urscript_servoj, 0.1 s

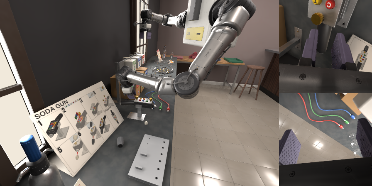R joints 25 93 -17 134 -83 91 16, 326 -402 510, 4 3 -100, 47 -88 -1, 94. L joints 33 19 -46 82 61 -92 19, 474 81 185, -25 -36 -90, 31 85 -42, 26. Torso joints 637. Base. Camera 517 824 549, -11 -90 -42, -99 11 1
servoj([0.4360, 1.6219, -0.2944, 2.3453, -1.4427, 1.5876, 0.2714]) # right
rq_move(0) # right
servoj([0.5708, 0.3323, -0.8039, 1.4394, 1.0720, -1.6051, 0.3343]) # left
rq_move(185) # left
set_torso([0.637])
set_base([0.000, 0.000, 0.0000])

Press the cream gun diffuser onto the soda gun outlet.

servoj([0.4362, 1.6212, -0.2936, 2.3455, -1.4424, 1.5887, 0.2718]) # right
servoj([0.4877, 0.3186, -0.6613, 1.3771, 1.0746, -1.6611, 0.5770]) # left
set_base([0.000, 0.000, 0.0002])
